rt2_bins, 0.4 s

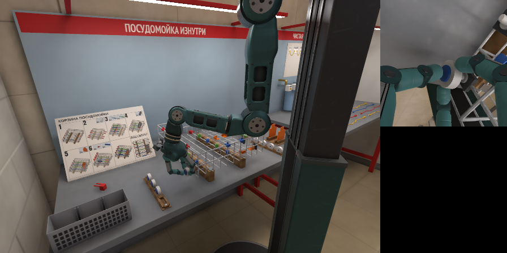R 315 25 79, -23 -24 -94, -66 -68 33, 24, tips 0 -10 147, 22 13 152, -23 13 152. Base. Camera 105 633 505, 26 -90 -34, -96 -27 -4

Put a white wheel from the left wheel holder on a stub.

0 125 124 128 130 128 130 238 128 128 128 128 128 128 128 128 128 128 128 128
